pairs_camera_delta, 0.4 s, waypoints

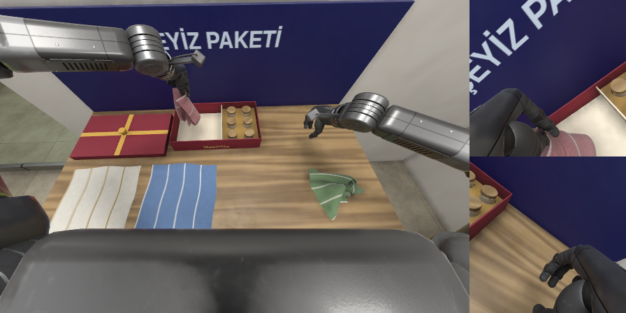R 281 -97 584, 0 49 87, 0 -87 49, 31, tips 15 24 124, 24 70 125, 6 70 125, -10 40 66, -21 39 59. L -174 -220 555, 0 48 87, 4 87 -48, 0, tips 7 -53 119, 22 -51 126, 4 -71 126, -10 -43 56, -22 -42 51. Base. Head 0 60. Camera 614, 0 -49 -87

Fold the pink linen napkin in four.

R: position x=+0 y=+0 z=+1 rotation rx=-0.1 ry=+0.0 rz=+0.0 grip=-1 thumb thumb_x=+0 thumb_y=+0 thumb_z=+0 index index_x=+0 index_y=+0 index_z=+0 middle middle_x=+0 middle_y=+0 middle_z=+0 ring ring_x=+0 ring_y=+0 ring_z=+0 little little_x=+0 little_y=+0 little_z=+0 | L: position x=+0 y=-1 z=-5 rotation rx=-0.2 ry=+0.0 rz=+0.1 thumb thumb_x=+11 thumb_y=-16 thumb_z=-9 index index_x=-2 index_y=+15 index_z=-6 middle middle_x=+0 middle_y=+0 middle_z=+0 ring ring_x=+0 ring_y=+0 ring_z=+0 little little_x=+1 little_y=+1 little_z=+1 | base forward=+0 left=+0 turn_left=+0.0
